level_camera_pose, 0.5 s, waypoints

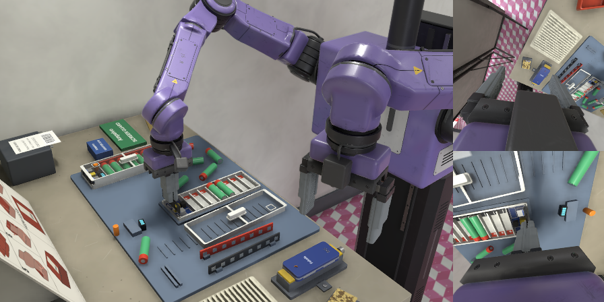R -124 644 900, 0 100 1, -82 0 -57, 2. L 164 438 558, 0 100 0, -80 0 60, 94. Base. Camera 1505, 0 51 86, 100 0 0
R469661475500600501418500443002 L541609389500600500420500560094 B500500500

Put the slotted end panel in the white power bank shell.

R469663475497600506418500443000
